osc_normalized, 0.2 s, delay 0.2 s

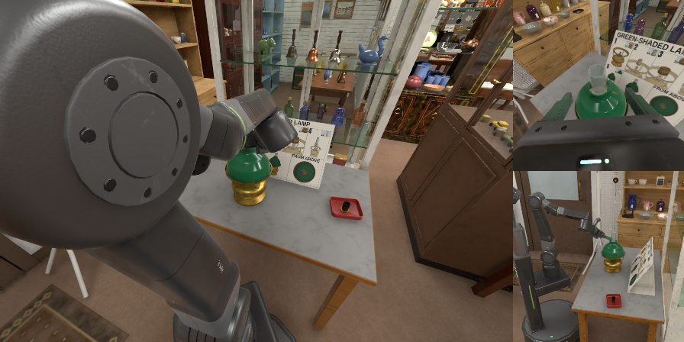R 454 -225 315, 84 -3 -55, -4 -100 0, 100. Camera -90 -31 643, 73 -28 -62, -36 -93 0

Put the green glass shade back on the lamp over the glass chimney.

[-0.074, 0.005, 0.063, 0.000, 0.000, 0.000, -0.81]
